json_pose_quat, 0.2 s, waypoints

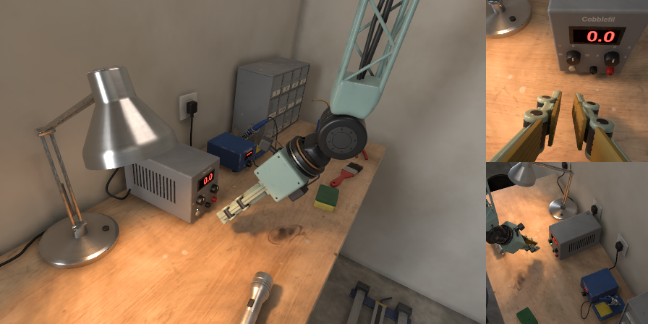R 541 -289 83, 57 13 -81, 3 -99 -14, 19. Camera 259 192 554, 41 -76 -50, -84 -53 11
{"arm": {"position": [0.541, -0.289, 0.083], "rotation": [0.070, -0.951, 0.006, -0.300], "gripper": 0.019}}

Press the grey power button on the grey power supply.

{"arm": {"position": [0.502, -0.292, 0.132], "rotation": [0.060, -0.965, 0.005, -0.255], "gripper": 0.081}}
